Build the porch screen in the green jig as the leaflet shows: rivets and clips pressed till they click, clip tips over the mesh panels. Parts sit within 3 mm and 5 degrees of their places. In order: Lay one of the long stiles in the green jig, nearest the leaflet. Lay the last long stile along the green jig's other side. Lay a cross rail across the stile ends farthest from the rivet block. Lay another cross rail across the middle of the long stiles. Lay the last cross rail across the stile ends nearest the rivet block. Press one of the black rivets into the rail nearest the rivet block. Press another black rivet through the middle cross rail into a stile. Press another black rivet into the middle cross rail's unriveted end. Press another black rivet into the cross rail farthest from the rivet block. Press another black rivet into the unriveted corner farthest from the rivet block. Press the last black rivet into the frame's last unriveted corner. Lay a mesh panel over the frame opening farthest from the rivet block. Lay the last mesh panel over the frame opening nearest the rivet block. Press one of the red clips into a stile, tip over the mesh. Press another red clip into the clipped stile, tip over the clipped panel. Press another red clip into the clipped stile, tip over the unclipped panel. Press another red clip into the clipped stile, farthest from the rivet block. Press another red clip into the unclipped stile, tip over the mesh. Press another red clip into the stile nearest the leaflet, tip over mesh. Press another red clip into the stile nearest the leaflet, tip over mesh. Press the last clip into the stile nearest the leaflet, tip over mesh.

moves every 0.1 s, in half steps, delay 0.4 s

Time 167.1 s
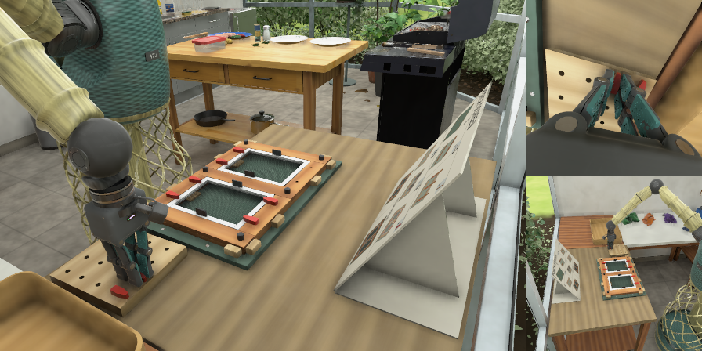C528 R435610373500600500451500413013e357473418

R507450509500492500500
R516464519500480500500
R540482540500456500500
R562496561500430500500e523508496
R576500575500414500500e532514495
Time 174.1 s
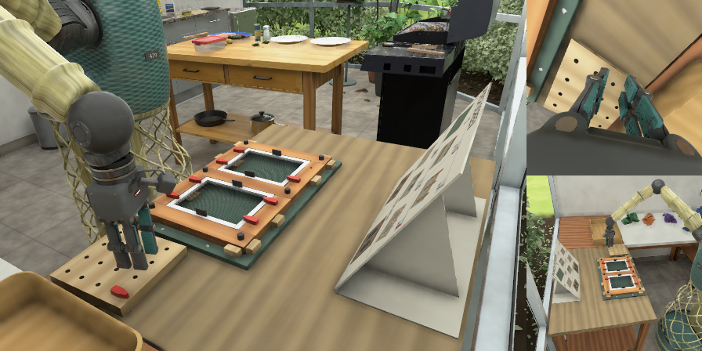C528 R436601371501600501474501403028e350474417

hold
hold
hold
hold
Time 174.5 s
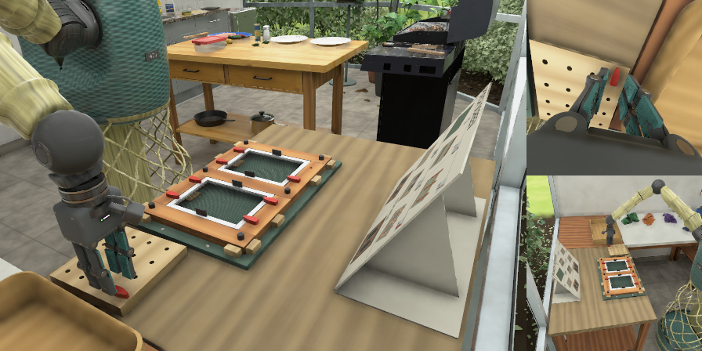C528 R430603364500600500451501413028e348475416

R502510501
R502522501
R502530501
R502528501
R499514502
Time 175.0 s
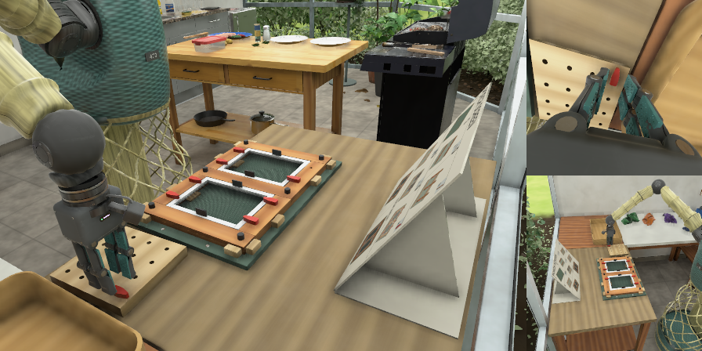C528 R430603364500600500451500413028e348475416

R499502502
hold
R501498503500500500472
hold
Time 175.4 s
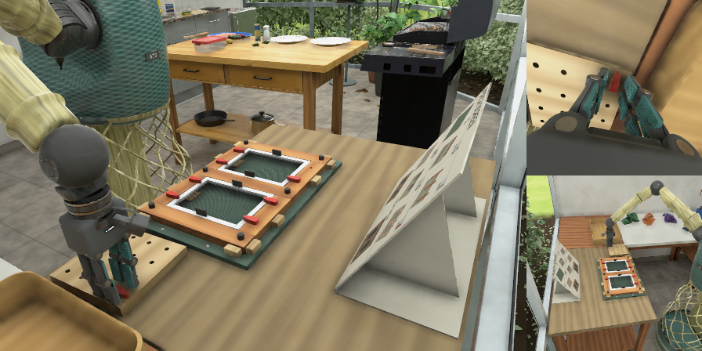C528 R430608364500600500451500413028e351478415

hold
R499498502
hold
hold
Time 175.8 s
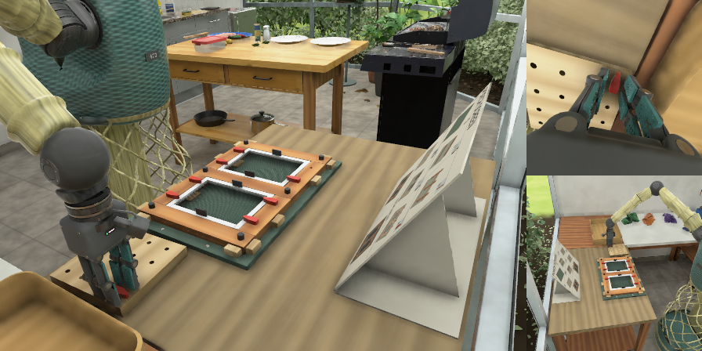C528 R430610364500600500451500413028e351478415

R500478500
R501458503500498500500e484482507
R505452509500494500500e484482507
R513460516500488500500e493484508
